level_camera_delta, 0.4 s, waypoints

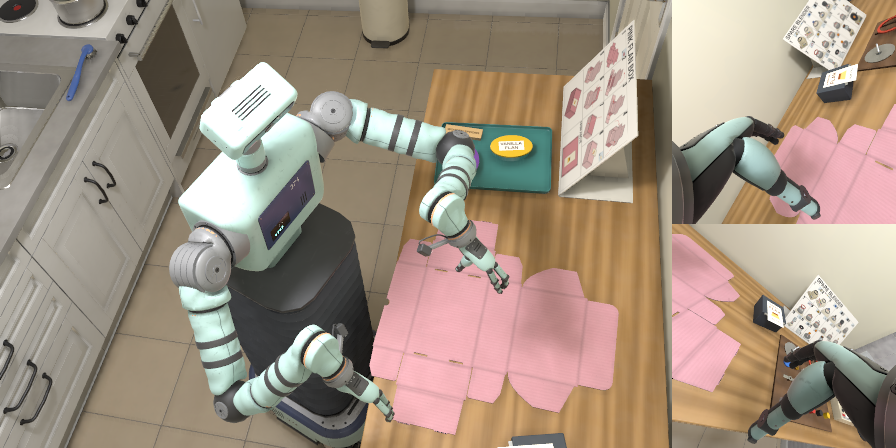R -116 1397 537, 0 100 0, 83 0 -56, 81, tips 13 -10 103, 18 89 104, 3 90 105. L 134 1328 774, 0 100 0, -83 0 56, 81, tips 13 10 103, 18 -89 104, 3 -90 105. Base. Camera 2454, -11 81 58, 99 13 0

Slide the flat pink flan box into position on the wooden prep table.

R502500500500500500500 L502501500500500500500 B492494513
